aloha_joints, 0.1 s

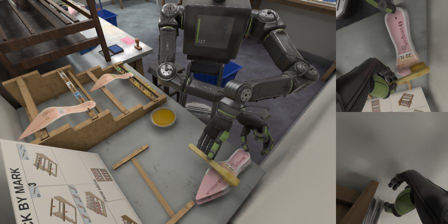R joints 63 -5 -92 75 -20 -45 15, 564 219 842, 96 -1 -27, 4 99 10, 40, tips 15 19 124, 24 74 125, 7 74 125, -10 40 66, -22 39 59. L joints 75 24 -74 84 -128 65 46, 663 52 900, 93 -30 -23, 25 2 97, 4, tips 13 -39 123, 22 -56 126, 4 -59 126, -12 -59 121, -28 -65 110. Torso joints 328. Base. Camera 928 -15 1387, -65 -16 -75, -23 97 -1
[1.310, 0.421, -1.298, 1.466, -2.234, 1.130, 0.804, 0.04, 0.013, -0.039, 0.123, 0.022, -0.056, 0.126, 0.004, -0.059, 0.126, -0.012, -0.059, 0.121, -0.028, -0.065, 0.110, 1.097, -0.092, -1.613, 1.309, -0.354, -0.794, 0.254, 0.42, 0.015, 0.019, 0.124, 0.024, 0.074, 0.125, 0.007, 0.074, 0.125, -0.010, 0.040, 0.066, -0.022, 0.039, 0.059, 0.328, 0.000, 0.000, 0.000]

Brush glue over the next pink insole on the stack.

[1.340, 0.365, -1.303, 1.403, -2.181, 1.186, 0.780, 0.00, 0.014, -0.051, 0.118, 0.021, -0.049, 0.124, 0.004, -0.059, 0.126, -0.011, -0.053, 0.119, -0.028, -0.065, 0.110, 1.089, -0.090, -1.613, 1.304, -0.361, -0.787, 0.267, 0.42, 0.027, 0.019, 0.124, 0.023, 0.075, 0.125, 0.007, 0.075, 0.125, -0.010, 0.040, 0.067, -0.021, 0.039, 0.059, 0.328, 0.000, 0.000, 0.000]
